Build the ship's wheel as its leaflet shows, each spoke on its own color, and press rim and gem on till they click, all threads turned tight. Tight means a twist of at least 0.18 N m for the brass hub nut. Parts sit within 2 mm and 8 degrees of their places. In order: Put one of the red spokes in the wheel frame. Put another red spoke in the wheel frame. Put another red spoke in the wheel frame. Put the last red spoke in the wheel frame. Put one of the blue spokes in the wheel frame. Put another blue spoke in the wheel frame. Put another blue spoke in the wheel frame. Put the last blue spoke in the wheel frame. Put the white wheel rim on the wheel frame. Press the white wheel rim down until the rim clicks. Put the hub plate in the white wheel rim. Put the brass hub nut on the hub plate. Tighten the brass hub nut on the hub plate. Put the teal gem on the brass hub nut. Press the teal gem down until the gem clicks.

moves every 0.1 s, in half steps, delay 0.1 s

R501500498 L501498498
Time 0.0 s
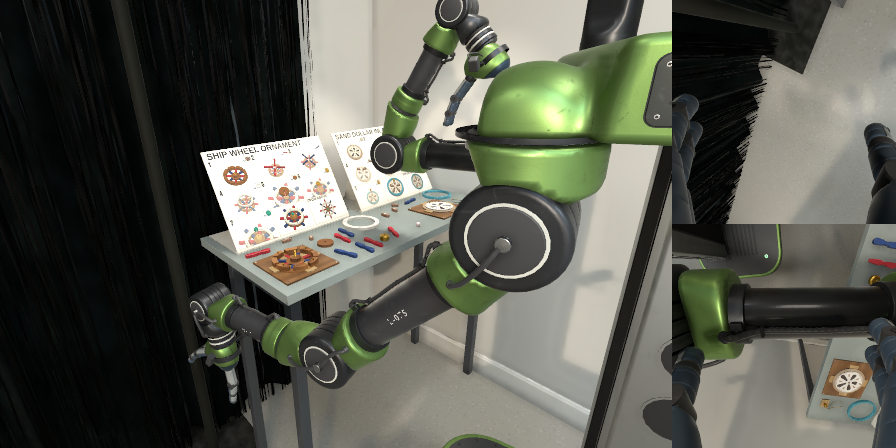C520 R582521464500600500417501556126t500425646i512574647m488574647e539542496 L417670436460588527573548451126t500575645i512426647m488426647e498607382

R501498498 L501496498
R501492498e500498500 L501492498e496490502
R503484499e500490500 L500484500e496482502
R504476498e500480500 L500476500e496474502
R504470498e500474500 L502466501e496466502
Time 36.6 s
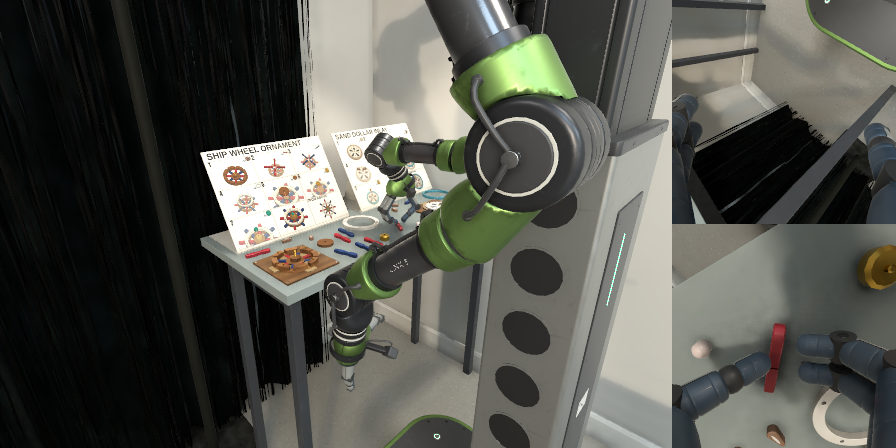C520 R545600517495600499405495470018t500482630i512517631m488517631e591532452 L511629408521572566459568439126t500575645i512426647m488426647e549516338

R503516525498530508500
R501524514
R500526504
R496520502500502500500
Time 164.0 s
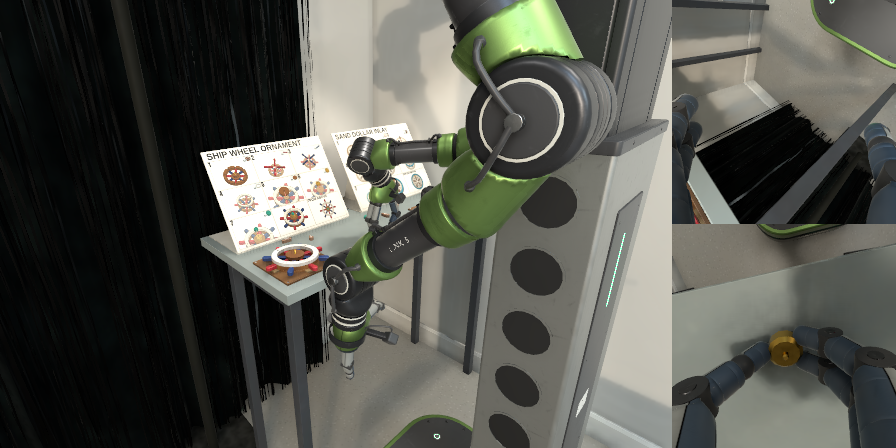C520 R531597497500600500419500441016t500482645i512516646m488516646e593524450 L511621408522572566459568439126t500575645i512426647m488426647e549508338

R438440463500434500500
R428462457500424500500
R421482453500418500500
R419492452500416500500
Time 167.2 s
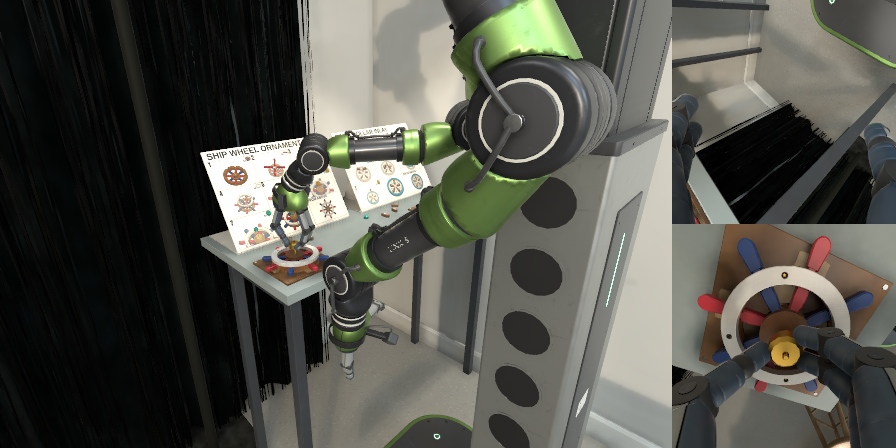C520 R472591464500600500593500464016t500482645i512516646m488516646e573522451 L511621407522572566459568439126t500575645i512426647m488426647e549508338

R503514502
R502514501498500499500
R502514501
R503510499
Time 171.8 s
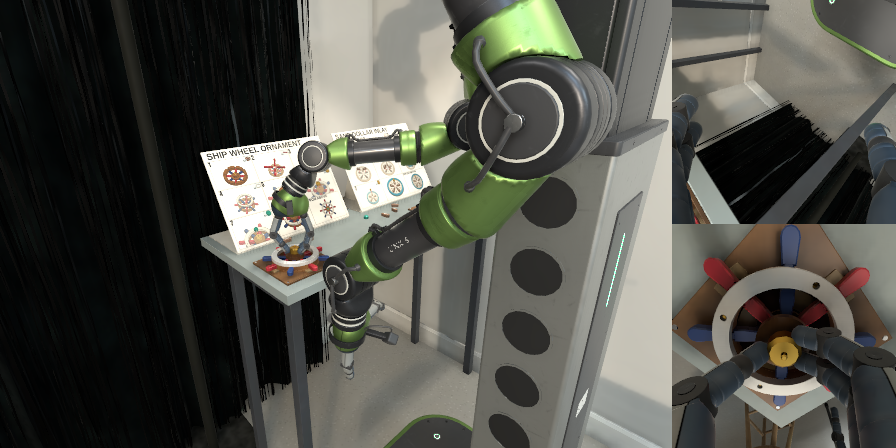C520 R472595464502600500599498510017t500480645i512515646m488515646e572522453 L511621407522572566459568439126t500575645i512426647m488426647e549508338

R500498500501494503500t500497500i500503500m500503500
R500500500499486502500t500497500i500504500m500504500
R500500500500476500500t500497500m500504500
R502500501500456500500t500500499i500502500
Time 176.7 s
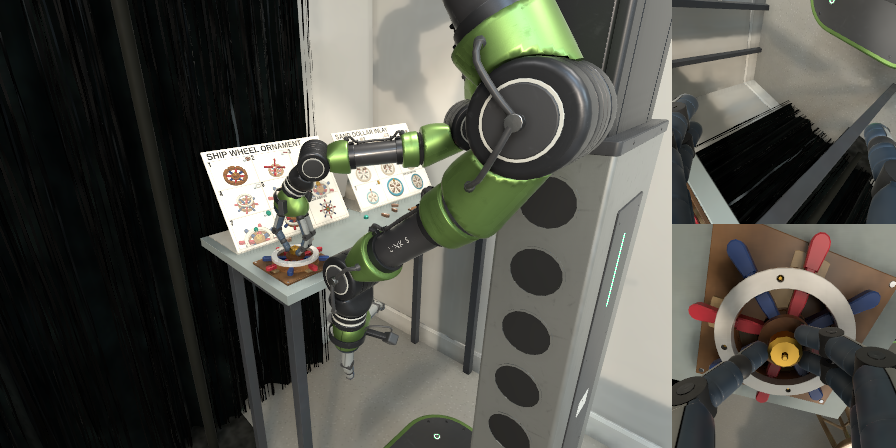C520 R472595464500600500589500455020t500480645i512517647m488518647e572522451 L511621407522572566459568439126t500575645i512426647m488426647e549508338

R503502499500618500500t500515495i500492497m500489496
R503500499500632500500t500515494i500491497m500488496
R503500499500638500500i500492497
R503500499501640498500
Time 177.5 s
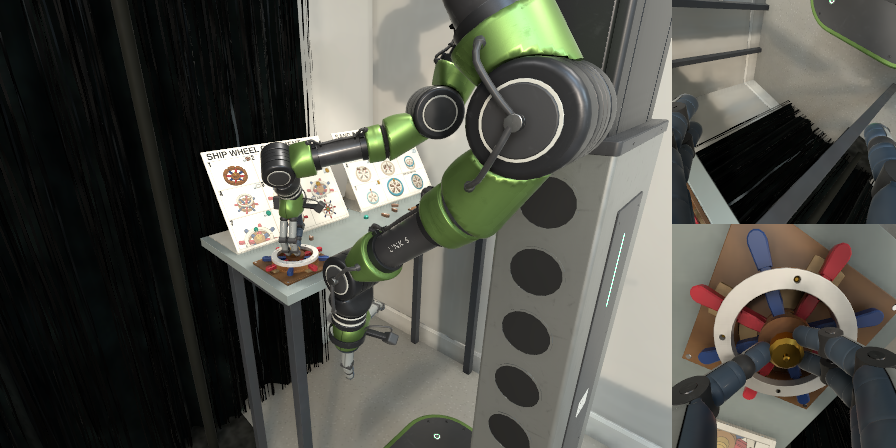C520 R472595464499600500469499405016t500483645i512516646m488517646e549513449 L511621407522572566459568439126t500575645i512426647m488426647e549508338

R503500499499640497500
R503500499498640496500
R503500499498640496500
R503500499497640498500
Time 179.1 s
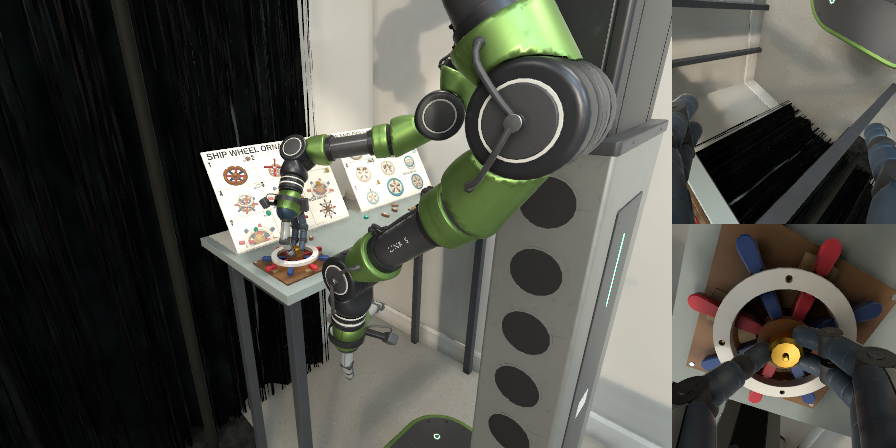C520 R472595463501600501539499592016t500482645i512515646m488517646e559517459 L510621407522572566459568439126t500575645i512426647m488426647e549508338

R504500500498638503500
R503500499498622503500
R503500499500600504500
R501498498500564504500
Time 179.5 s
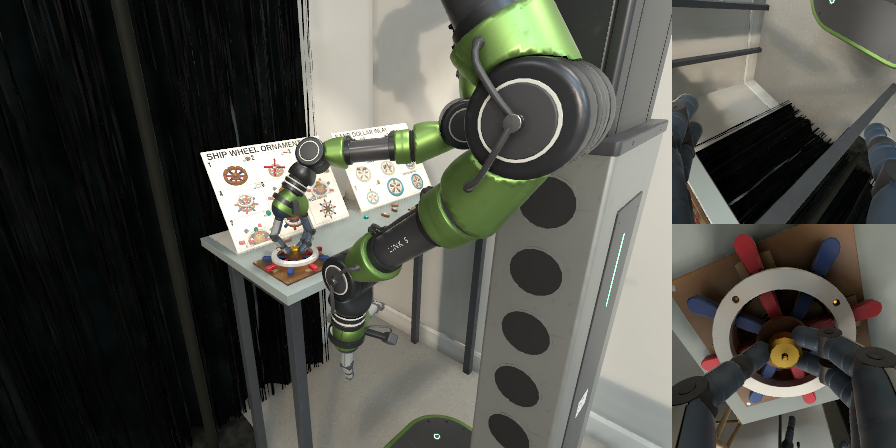C520 R472595464502600500593499537016t500482645i512515646m488516646e570521454 L510621407522572566459568439126t500575645i512426647m488426647e549508338

hold
R500498500501512503500
hold
hold
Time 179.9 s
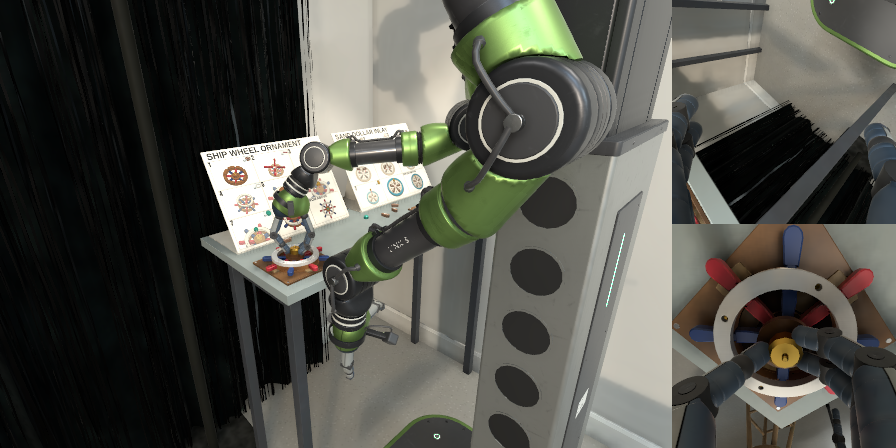C520 R472595464500600499599500510016t500482645i512515646m488516646e573522453 L511621408522572566459568439126t500575645i512426647m488426647e549508338

hold
R503498499t500507498i500496499m500494498
R503496499500498500500t500499500i500499500m500499500
R503496499500496500500t500499500i500501500m500501500
R503496499500492500500t500498500i500503500m500503500
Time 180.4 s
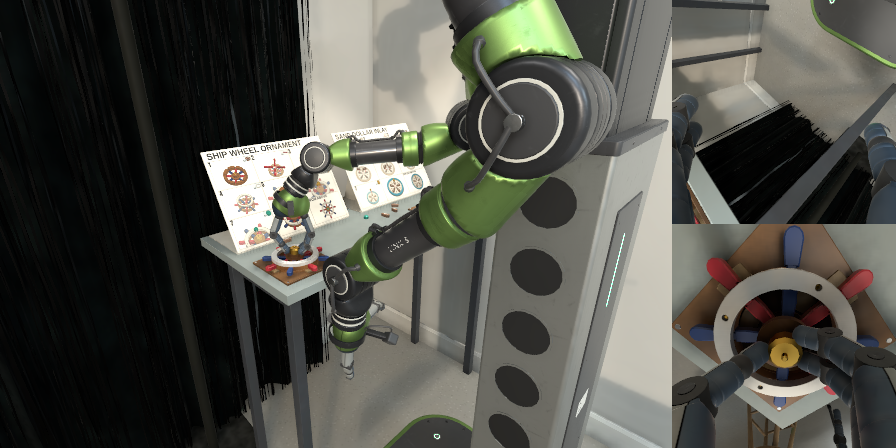C520 R472595464500600500599500510019t500480645i512515646m488517646e573522453 L511621408522572566459568439126t500575645i512426647m488426647e549508338

R503498499500486500500t500497500i500504500m500504500
R503498499500476500500
R503500499500456500500
R502500501500432500500i500503500
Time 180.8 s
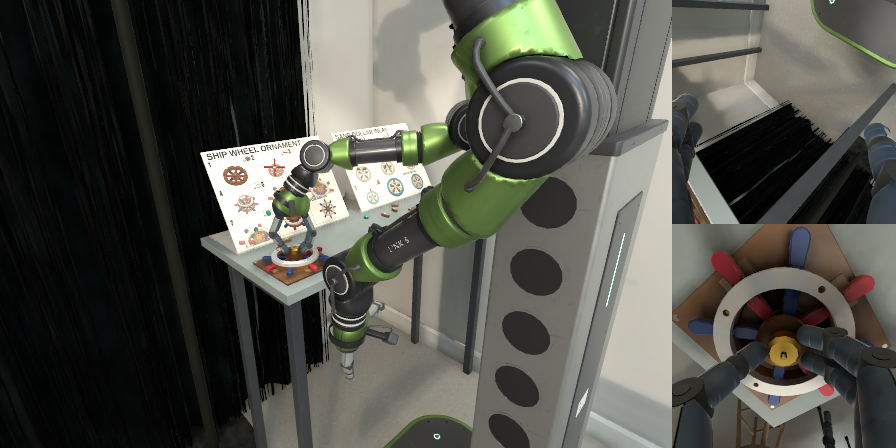C520 R472595463500600500598500520026t500477645i512519646m488521646e573522453 L511621407522572566459568439126t500575645i512426647m488426647e549508338

R502500501500404500500i500503500m500501500
R500498500500382500500m500501500
R498498499500368500500
R498498499499362502500
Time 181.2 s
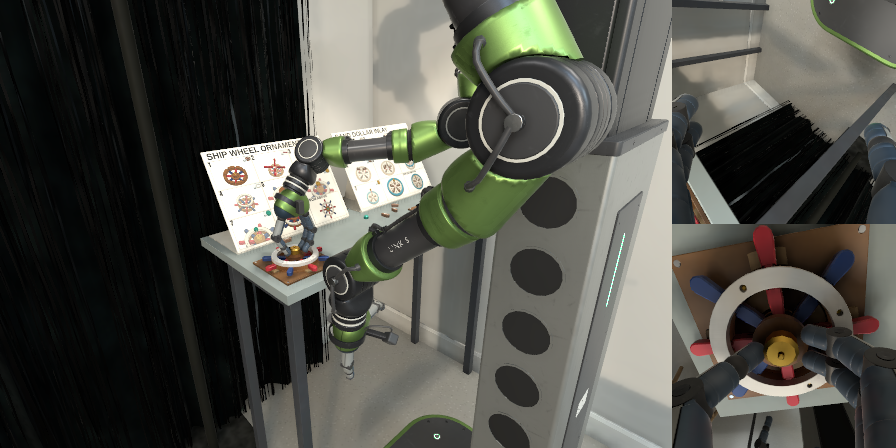C520 R472595463501600501573499569028t500477645i512522646m488522646e568521456 L511621408522572566459568439126t500575645i512426647m488426647e549508338

R501498498499360502500
R501496498498360499500
R503496499498360499500
R503496499499360497500
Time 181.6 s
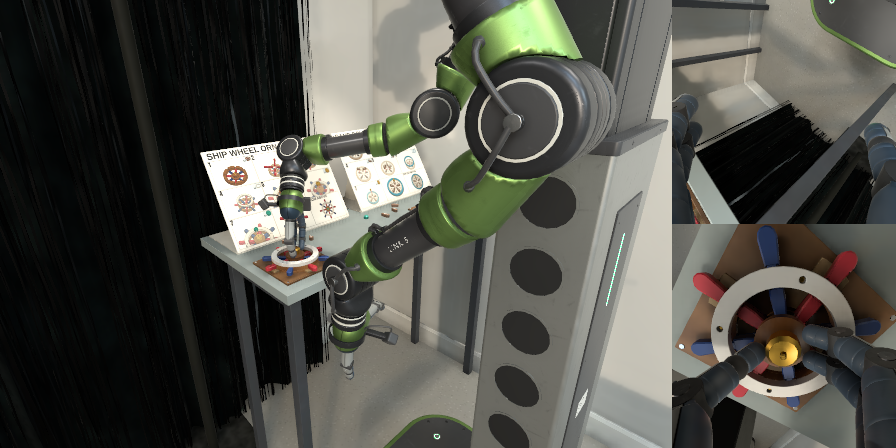C520 R472595463499600501501500600029t500477645i512523646m488522646e555515460 L511621408522572566459568439126t500575645i512426647m488426647e549508338

R504498498501360498500
R504498498501360498500
R503498499501360498500m500501500
R504496500502360497500
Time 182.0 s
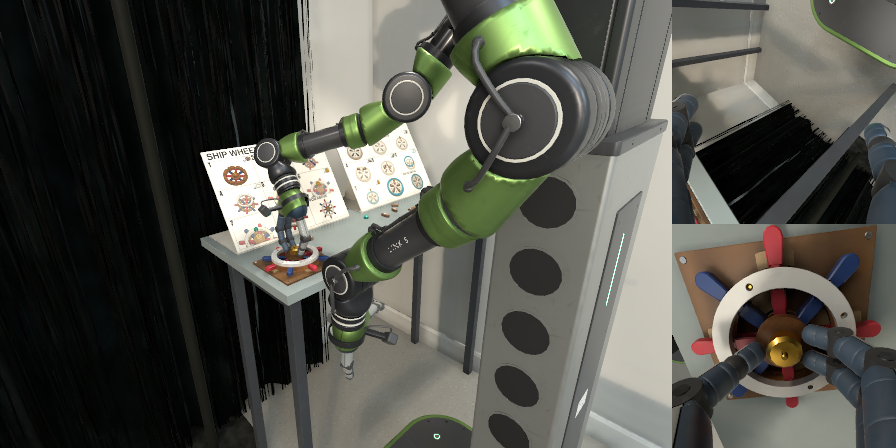C520 R472595463499600500428499569029t500477645i512523646m488522646e540507461 L510621408522572566459568439126t500575645i512426647m488426647e549508338

R504496500504362498500
R504498500503360499500
R504498500503360499500
R502498501503360499500t500499500
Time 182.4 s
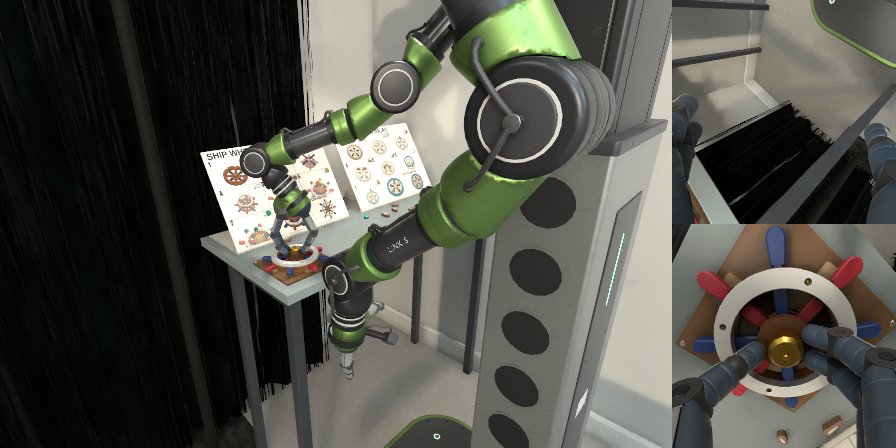C520 R472595463499600499400499496029t500477645i512523646m488523646e533502456 L510622407522572566459568439126t500575645i512426647m488426647e549508338

R503498502504360500500
R503498502504360500500
R503498502504360500500i500501500
R502498501503360502500
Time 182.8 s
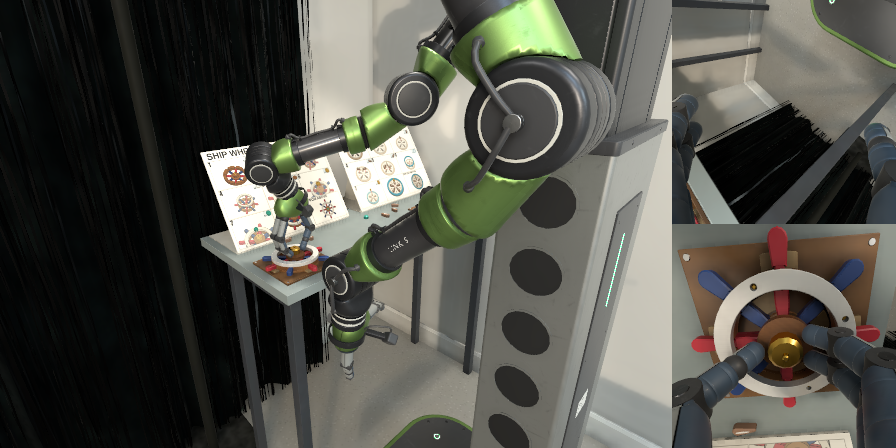C520 R472595464500600499434499425030t500476645i512523646m488523646e540508451 L510621407522572566459568439126t500575645i512426647m488426647e549508338

R502498501503360502500
R502498501503360502500
R502498501503360502500
R502498501502360504500
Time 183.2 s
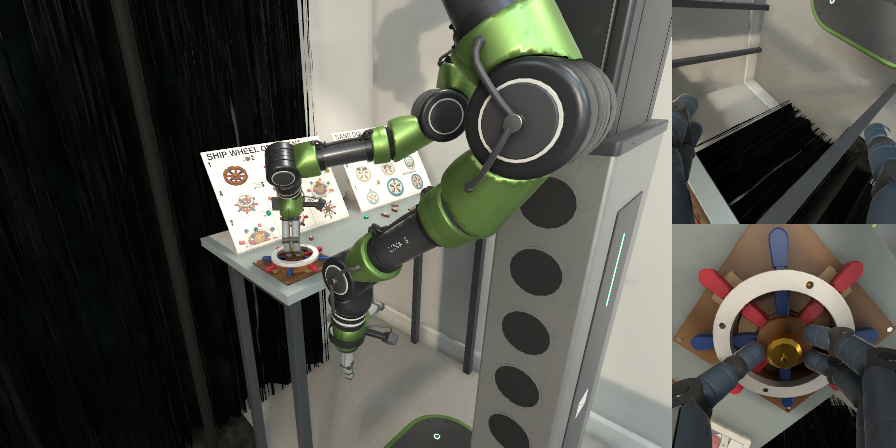C520 R472595464501600499508499400030t500476645i512523646m488523646e554516449 L511621407522572566459568439126t500575645i512426647m488426647e549508338

R500498500501360503500
R499498502500364504500
R499498502501380505500
R499498502500402507500
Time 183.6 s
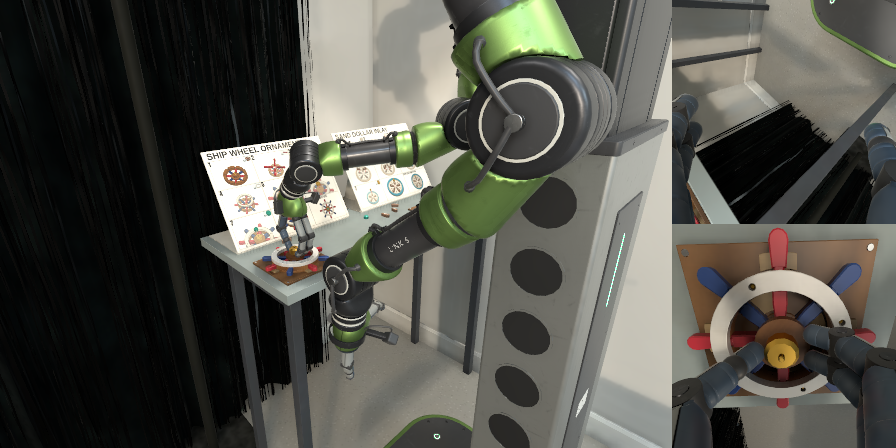C520 R472595464502600500577498436030t500476645i512523646m488523646e568521450 L511621407522572566459568439126t500575645i512426647m488426647e549508338

R497498501501436505500
hold
hold
hold
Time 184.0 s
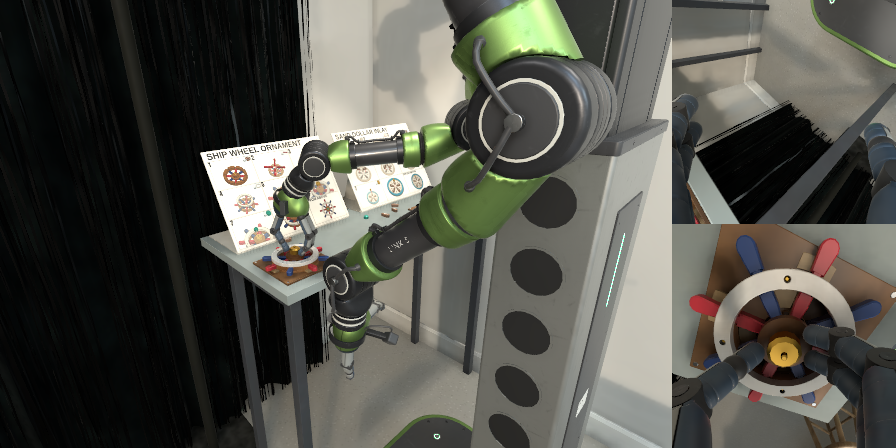C520 R472595464500600501595500468030t500476645i512523646m488523646e573522451 L511621408522572566459568439126t500575645i512426647m488426647e549508338

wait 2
Rt500504500i500496500m500496500
R503498499498502499500
R503498499498504499500t500504500i500496500m500496500
R502498501500508500500t500504500i500496500m500496500
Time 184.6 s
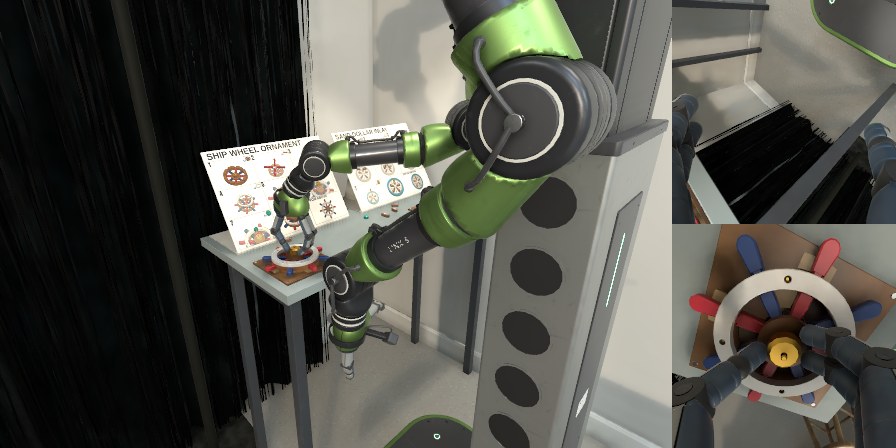C520 R472595464500600500595500468024t500479645i512520646m488520646e573522451 L511621407522572566459568439126t500575645i512426647m488426647e549508338

R502500501500514500500t500499500i500496500m500496500
R502500501500524500500t500499500i500496500m500496500
R503500499500544500500i500495500m500495500
R503500499500568500500t500503499i500499499m500499499
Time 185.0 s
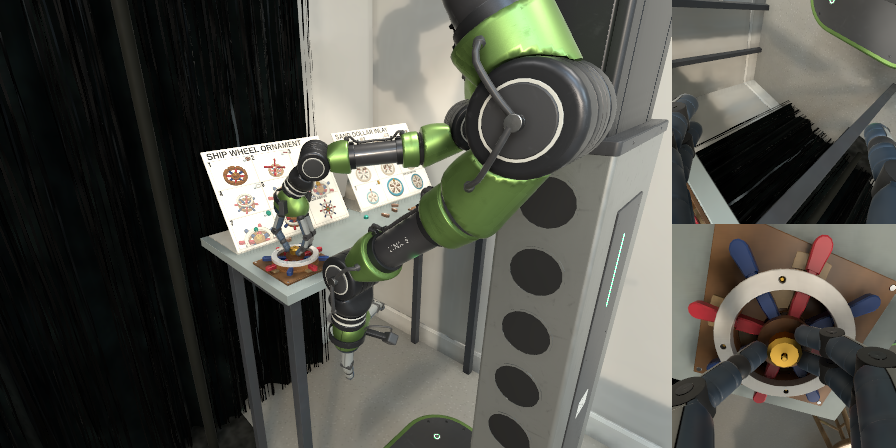C520 R472595464500600500591500459021t500478646i512516646m488517647e572522451 L511621407522572566459568439126t500575645i512426647m488426647e549508338

R501500498500598500500t500509497i500496498m500495498
R500500500500620500500t500515495i500493497m500491497
R500500500500632500500t500511496i500495498m500493497
R502500501502638501500t500511496i500495498m500491497
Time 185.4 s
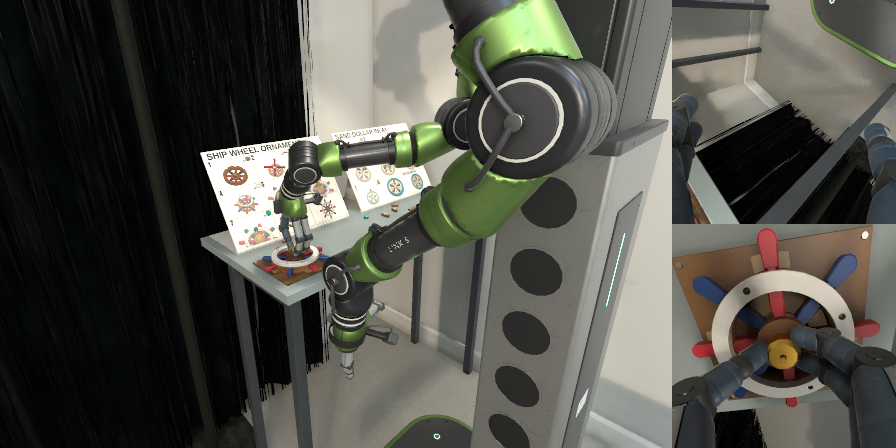C520 R472595464501600499555499416017t500481645i512514645m488516646e567521450 L511621408522572566459568439126t500575645i512426647m488426647e549508338

R502500501503640499500t500512496i500493498m500489496
R502500501501640498500t500513495i500492497m500488495
R502500501501640498500
R502500501499640497500m500488496
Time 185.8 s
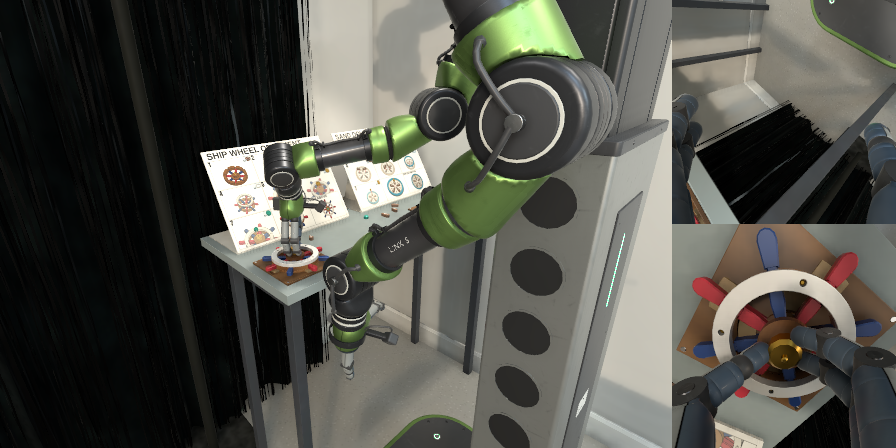C520 R472595464499600500478499402016t500481644i512514645m488516646e553515449 L511621407521572566459568439126t500575645i512426647m488426647e549508338

R502498501499640497500t500512496
R504498500499640497500
R504498500498640499500
R504500500497640498500
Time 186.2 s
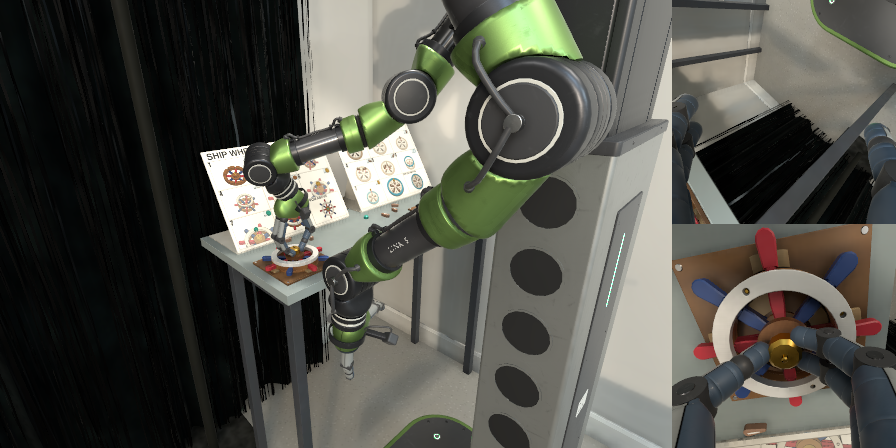C520 R472595463499600501414500448016t500482644i512514645m488517646e538506451 L510622407522572566459568439126t500575645i512426647m488426647e549508338

R504500500497640498500
R504500500497640498500
R504500500496640500500
R504500500497642501500
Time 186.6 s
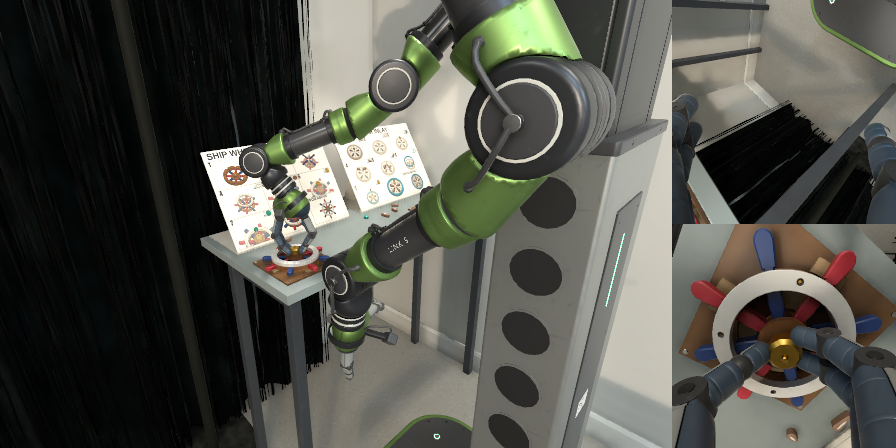C520 R472595463500600501403500526016t500482644i512514645m488517646e532501457 L510622407522572566459568439126t500575645i512426647m488426647e549508338

R504500500497642501500
R504500500497642501500
R504500500496640502500
R504500500496640502500
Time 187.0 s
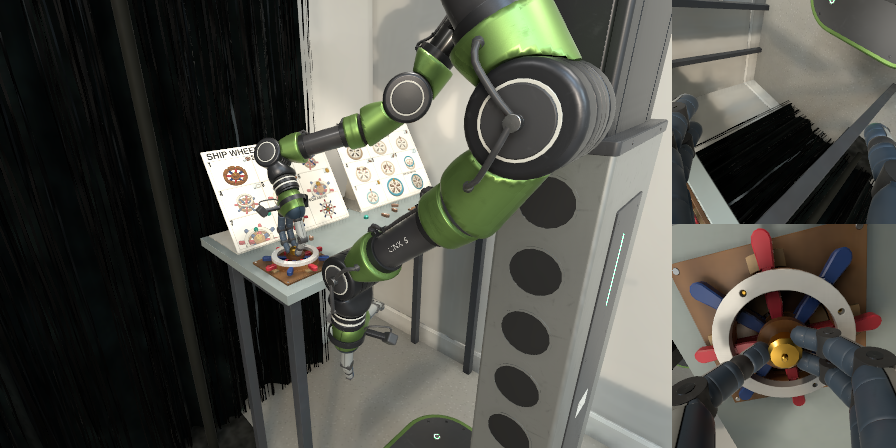C520 R472595463501600502452499588016t500481644i512514645m488516646e540507461 L510621407522572566459568439126t500575645i512426647m488426647e549508338

R504500500496640502500
R504500500496642502500
R503500499498642503500
R503500499498642503500
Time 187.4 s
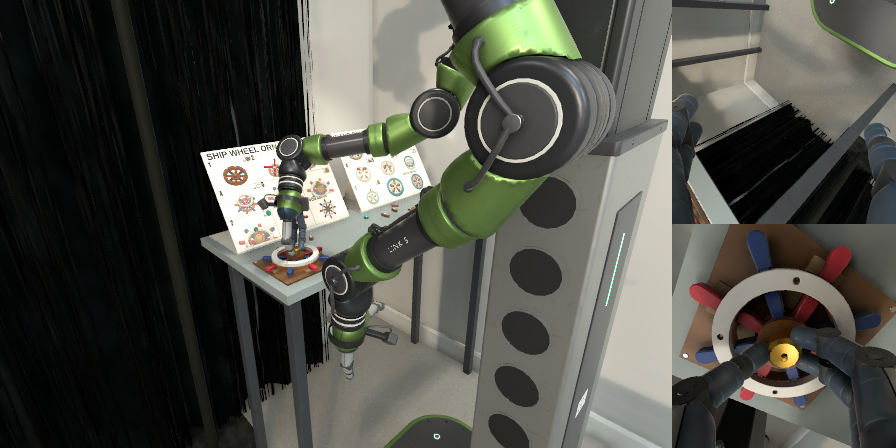C520 R472595464502600501530499595016t500481644i512514645m488516646e555516460 L510621408522572566459568439126t500575645i512426647m488426647e549508338

R504500498500642504500
R504500498500638504500
R504500498500622504500
R501500498500600504500
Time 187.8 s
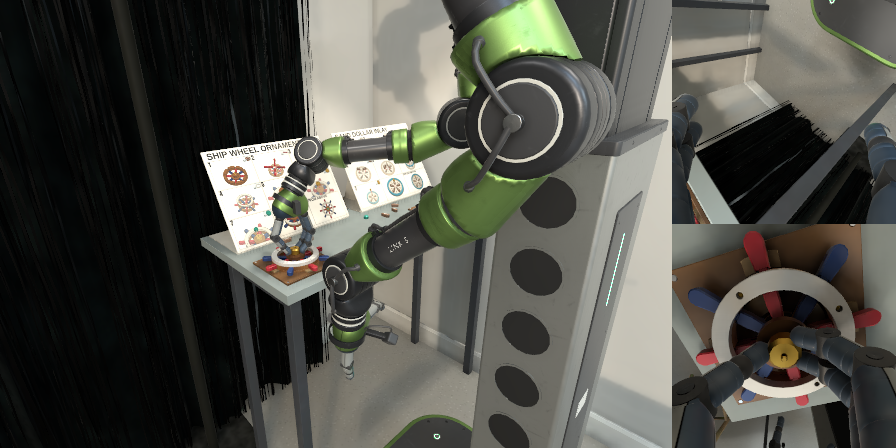C520 R472595464502600500589498545016t500481645i512513645m488516646e568521455 L511621408522572566459568439126t500575645i512426647m488426647e549508338

R501498498500564504500
hold
R501498498501512503500
hold
